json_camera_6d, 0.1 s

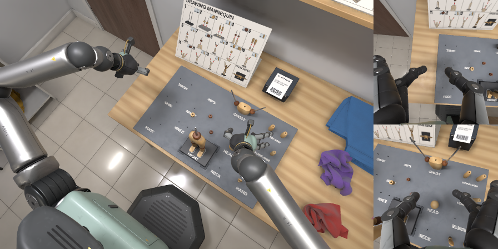R 215 33 886, 20 -33 92, 97 20 -14, 69, tips 0 -44 145, 23 102 129, 0 43 147, -23 101 131. L -186 -232 927, 35 -12 93, 82 51 -25, 36, tips 0 28 145, 23 -100 131, 0 -26 147, -23 -102 129. Base. Camera 1049, -9 -32 -94
{"right": {"position": [0.215, 0.033, 0.886], "rotation": [0.136, -0.924, -0.357, 0.971, 0.196, -0.137], "gripper": 0.069, "thumb": [0.000, -0.044, 0.145], "index": [0.023, 0.102, 0.129], "middle": [0.000, 0.043, 0.147], "ring": [-0.023, 0.101, 0.131]}, "left": {"position": [-0.186, -0.232, 0.927], "rotation": [0.444, -0.852, -0.278, 0.824, 0.510, -0.247], "gripper": 0.036, "thumb": [0.000, 0.028, 0.145], "index": [0.023, -0.100, 0.131], "middle": [0.000, -0.026, 0.147], "ring": [-0.023, -0.102, 0.129]}, "base": [0.000, 0.000, 0.000]}

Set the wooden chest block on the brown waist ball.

{"right": {"position": [0.222, 0.010, 0.937], "rotation": [0.215, -0.886, -0.412, 0.932, 0.312, -0.184], "gripper": 0.070, "thumb": [0.000, -0.045, 0.145], "index": [0.023, 0.102, 0.129], "middle": [0.000, 0.043, 0.147], "ring": [-0.023, 0.103, 0.129]}, "left": {"position": [-0.186, -0.233, 0.927], "rotation": [0.443, -0.852, -0.278, 0.824, 0.509, -0.248], "gripper": 0.036, "thumb": [0.000, 0.028, 0.145], "index": [0.023, -0.103, 0.128], "middle": [0.000, -0.026, 0.146], "ring": [-0.023, -0.102, 0.129]}, "base": [0.000, 0.000, 0.000]}
